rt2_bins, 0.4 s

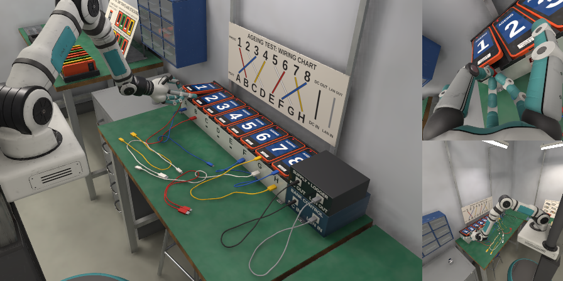R 673 365 112, 91 0 -43, -42 -1 -91, 8, tips 0 -10 143, 96 -31 141, 8 11 145, -8 10 145, -96 -31 141. Base. Camera 38 -933 861, 42 71 -57, 85 -52 -1

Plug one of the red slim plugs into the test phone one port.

0 128 128 128 128 128 128 252 128 128 128 124 129 130 128 128 128 128 127 128 132 129 130 128 128 128
